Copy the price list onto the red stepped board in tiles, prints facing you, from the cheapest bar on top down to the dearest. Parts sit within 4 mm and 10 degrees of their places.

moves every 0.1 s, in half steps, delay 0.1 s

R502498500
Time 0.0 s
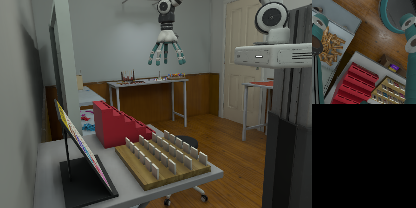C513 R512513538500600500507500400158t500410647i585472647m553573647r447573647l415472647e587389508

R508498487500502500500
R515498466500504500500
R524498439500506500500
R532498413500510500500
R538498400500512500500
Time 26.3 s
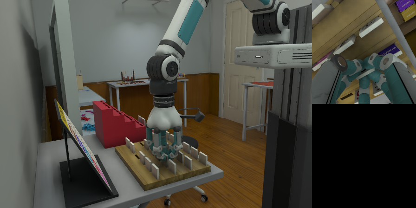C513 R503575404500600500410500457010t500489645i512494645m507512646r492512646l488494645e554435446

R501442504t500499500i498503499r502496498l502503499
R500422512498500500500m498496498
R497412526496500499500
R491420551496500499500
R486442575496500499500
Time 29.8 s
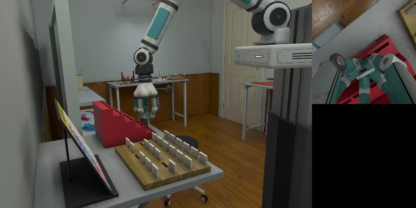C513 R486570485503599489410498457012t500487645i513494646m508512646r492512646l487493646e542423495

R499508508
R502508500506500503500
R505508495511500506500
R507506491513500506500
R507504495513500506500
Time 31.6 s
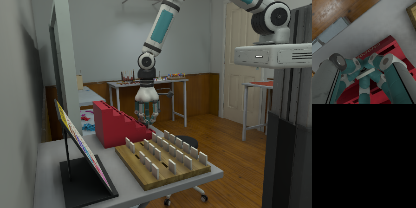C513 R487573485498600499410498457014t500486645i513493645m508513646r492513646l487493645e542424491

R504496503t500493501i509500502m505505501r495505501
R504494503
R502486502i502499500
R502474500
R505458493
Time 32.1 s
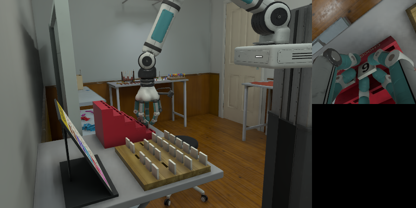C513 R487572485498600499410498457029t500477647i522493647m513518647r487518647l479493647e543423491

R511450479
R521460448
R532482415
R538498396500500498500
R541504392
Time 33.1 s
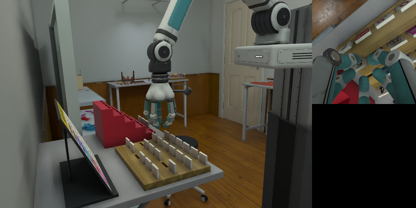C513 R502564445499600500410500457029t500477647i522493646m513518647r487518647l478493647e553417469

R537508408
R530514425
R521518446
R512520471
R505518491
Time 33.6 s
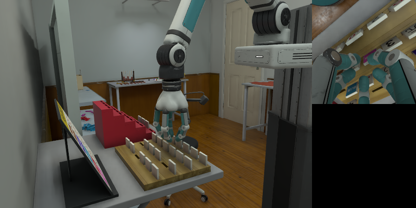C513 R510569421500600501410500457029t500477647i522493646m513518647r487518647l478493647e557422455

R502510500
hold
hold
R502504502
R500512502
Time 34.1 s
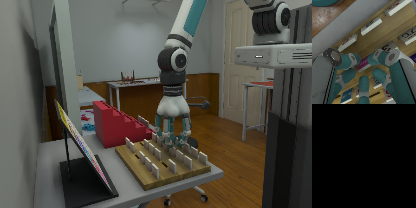C513 R510571421500600500410500457029t500477647i522493646m513518647r487518647l478493647e556423454

R500518502
R500518502t500502500i499501500m499498500r501498500l502500500
R502514502t500505500i495502500m497495500r503495500l505501500
R500508502t500508500i492503500m495493500r504495500l508502500
Rt500505500i491503500m496495500r504495500l505502500
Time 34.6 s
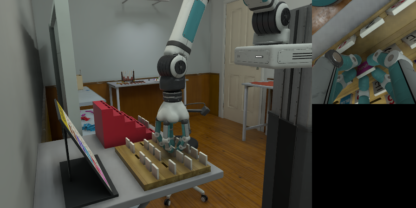C513 R510576421500600500410500457021t500482647i518494647m511515647r489515647l482494647e554427453

Rt500505500i495502500r504495500l506502500
Rt500501499i498501498m498497498r502497498l503501498
Rt500503498i495503496m495493496r504494496l507503496
Rt500506496i490504494m493489493r506491493l510505493
R502496500t500507496i489505493m492489492r507489492l511505493
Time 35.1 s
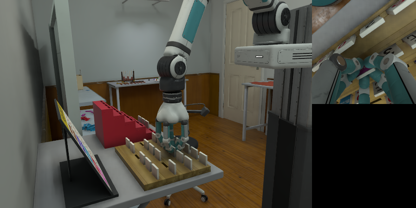C513 R510576421500600500410500457011t500488645i512494646m508512647r492512646l488494646e554427453

R502488500t500505497r506490493
R504476503t500499500i499503499m499496498r501497498l501503499
R504460503t500499501r501497499
R501442504r501497499
R498424512498500498500
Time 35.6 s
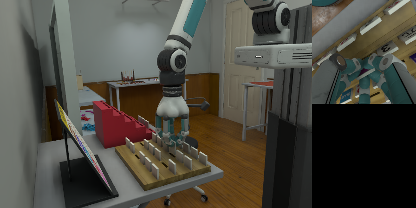C513 R510570420500600500410500457012t500487645i512494645m507512646r492512646l488494645e556424454

R493414523496500497500
R485426548496500499500
R478446572496500499500
R472476589496500497500
R469500595496500497500
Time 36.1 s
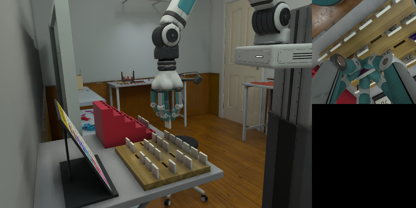C513 R506552432501600497410499457012t500487645i512494645m507512646r492512646l488494645e561411465

R469516597496500499500
R471522597496500499500
R471524595496500499500
R469526593496500499500
R472528591496500499500
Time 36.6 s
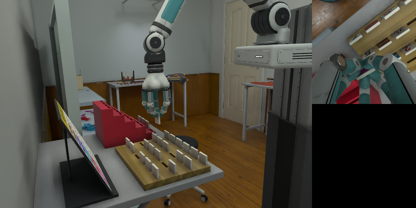C513 R497558457502600492410499457012t500487645i512494645m507512646r492512646l488494645e554412478

R475528583496500499500
R479530566
R485530548498500500500
R494524527
R501516510
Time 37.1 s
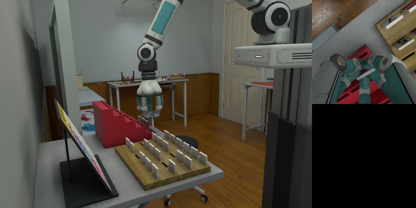C513 R491566475503599489410498457012t500487645i512494645m507512646r492512646l488494645e546419488

R502508502
hold
hold
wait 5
R502504502
R502508502
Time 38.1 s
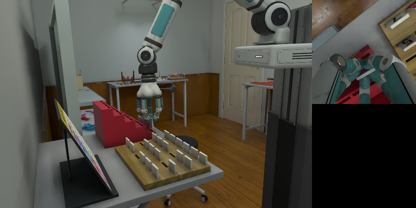C513 R491568475503599489410498457012t500487645i512494645m507512646r492512646l488494645e545420489

R499510506
R497508508
R499508510
R499508508502500500500
R504508503506500503500
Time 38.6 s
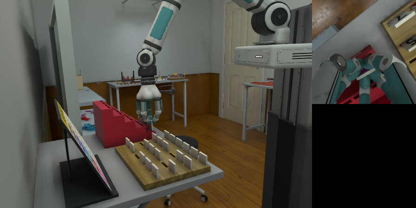C513 R490571477503599489410498457012t500487645i512494645m507512646r493512646l488494645e543423489

R507508495511500506500
R507506493513500508500
R505504493511500508500
R503502496508500503500
hold
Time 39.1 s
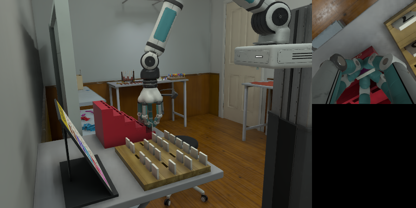C513 R491573475498600498410498457012t500487645i512494645m507512646r493512646l488494645e544423485

hold
R504498503
hold
hold
hold
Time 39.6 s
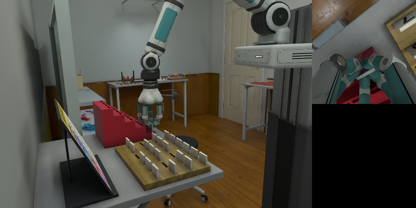C513 R491573475499600499410498457012t500487645i512494645m507512646r493512646l488494645e544423485

hold
hold
R504500503i499503499m499496498
Rt500497500i502502500m501499499r499499499l499502500
Rt500493501i506500501m504503500r496503500l494500501
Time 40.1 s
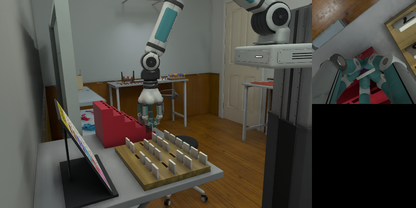C513 R491573475499600499410498456012t500487645i512494645m507512646r493512646l488494645e544423485

R504498503t500491501i509500501m505505500r494505500l491499501
Rt500493501i509500501m505505501r494505501l491499501
R501494504m504504501
R502486502i502499500m502502500r499502500
R502476502l499500500
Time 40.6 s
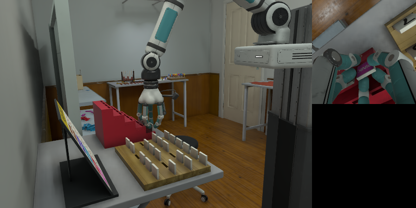C513 R491573475499600499410498456029t500478646i522494646m513518647r486518647l479493646e544422485

R504462499
R505450491
R516460460
R524480429
R528494411
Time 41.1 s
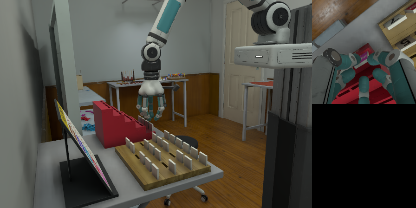C513 R493564472498600499410498457029t500478646i522493646m513518646r487518646l478493646e549416483

R531502407500500498500
R532506410
R530506411
R528506413
R527510419
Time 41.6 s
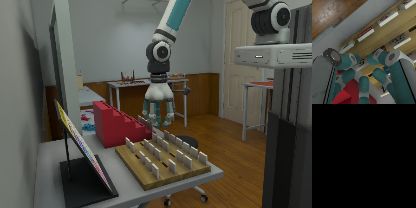C513 R500565447499600500410499457030t500478646i522493646m513519646r487518646l478493646e553417470

R523518436500500498500
R516522456
R511520477
R505514495
R502508502
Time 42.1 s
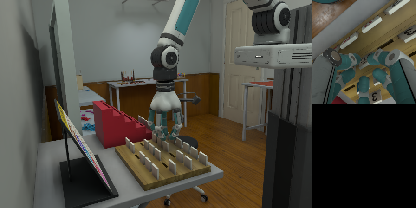C513 R505570431500600501410500457030t500478646i522493646m514519646r487518646l478493646e553422460

R502502502
hold
hold
R502506502
R502512502
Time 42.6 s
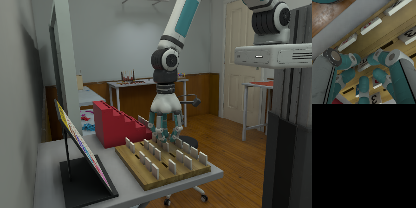C513 R505571431500600500410500457030t500478646i522493646m514519646r487518646l478493646e553423459

R500518502
R500518500t500501500i499500500m499499500r500499500l501500500
R500514502t500505500i496501500m497496500r502497500l504502500
R500506502t500508500i493503500m495494500r505494500l508503500
Rt500506500i490503500m494492500r506492500l510503500
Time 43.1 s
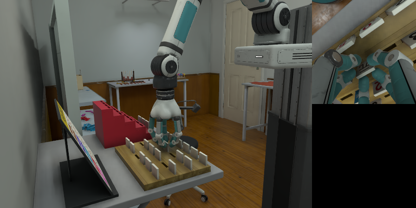C513 R505576431500600500410500457025t500481647i520493646m512517647r488517646l480494647e551426459

Rt500505500i495502500m497496500r503496500l505501500
Rt500504500i495502499m501500499r499500499l505502499
Rt500502499i496503497m497496497r503496497l504503497
Rt500504496i492504494m494491494r506492494l508504494
Rt500506496i489505493m492488493r508489493l511505493
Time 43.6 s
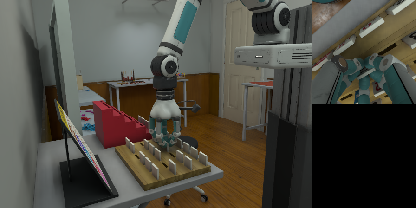C513 R505576431500600500410500457014t500488646i513495646m509514647r491514646l487495646e551426459

R502488502t500502498i494503496m495492496r504493496l506503496
R502476502t500499501i499502499m499497499r501497499l501502499
R502456502
R501438504
R496418512498500500500
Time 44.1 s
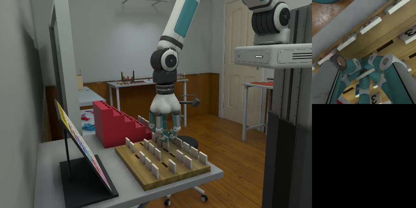C513 R505569431500600500410500457012t500487645i512494646m508512646r492513646l488494645e553423460

R490408527496500499500
R475418553496500499500
R462440576496500497500
R452468590496500497500
R449490596496500499500
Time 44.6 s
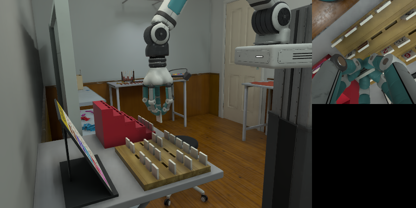C513 R497550446501600496410499457012t500487646i512494646m508512646r492513646l488494645e558410474

R450504598496500499500
R450508598
R450508600498500500500
R450510600496500499500
R448510600496500499500
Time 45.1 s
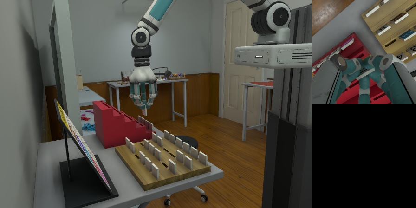C513 R482552472502600493410499456012t500487646i512494646m508512646r492513646l488494645e550414487

R450510598
R451512594498500500500
R456514587496500499500
R464518572
R475522553
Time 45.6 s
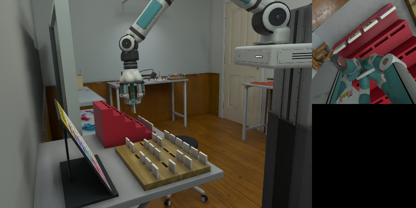C513 R471555494503599490410498456012t500487646i512494646m508512646r492513646l488494645e543422498

R488522529
R497518510
R500508500500500502500
hold
hold
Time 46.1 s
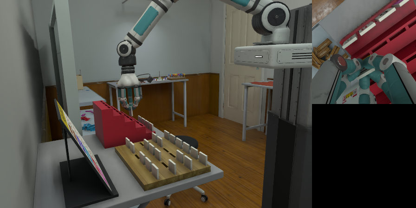C513 R468560499503599490410498456012t500487646i512494646m508512646r492513646l488494645e540427502

hold
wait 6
R502502502
R502508502
R501510506
R499508508
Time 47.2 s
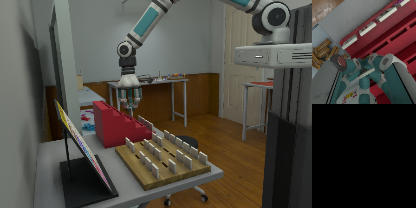C513 R468562499503599490410498456012t500487646i512494646m508512646r492513646l488494645e539428502

R499506508
R499508508
R502508500506502503500l502503499
R507510495511502506500
R507506491513500506500m499496498
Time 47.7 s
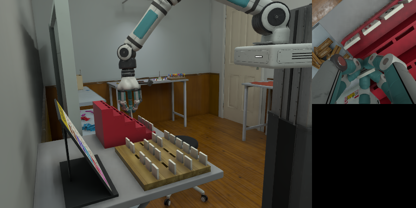C513 R467564500501600492410498457012t500487646i512494645m508513646r492513646l488494646e539430502

R505504493511500506500
R504502497508500503500
hold
hold
hold
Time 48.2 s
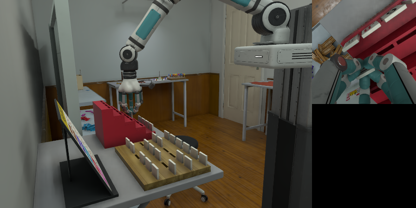C513 R468565499499600499410498457012t500487646i512494645m508513646r492513646l488494646e539429499

hold
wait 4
R504500503t500498500i501502499m500498498r499499499l499502499
Rt500493500i505500500m503503499r497503500l495500500
R504498501t500491501i508499501m505505500r495505501l491499501
R504496501i509499502m506505501r495505501l491499502
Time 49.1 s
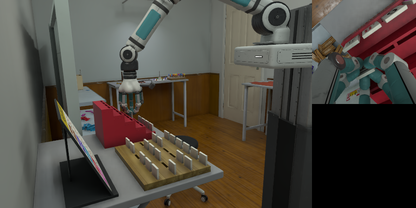C513 R468565499499600499410498457021t500481646i516493645m510515645r490515646l484494645e539428499

R504494503t500496501
R502486502i502500500l498500500
R502474500m500501500
R509458495
R518452484
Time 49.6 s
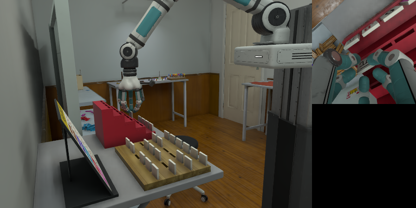C513 R468562499499600499410498457030t500477647i521493646m514518646r487519647l479493646e540427499

R536466454
R558490427
R568506414
R570512413
R570514413
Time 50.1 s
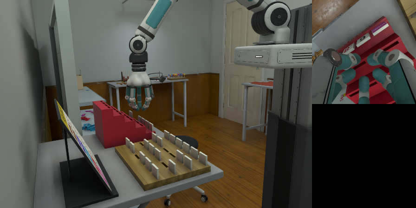C513 R481557483498600500410498457030t500477647i521493646m513519646r487519647l479493646e547417491

R570514415
R570514415500500498500
R570514415
R570514415
R570514415
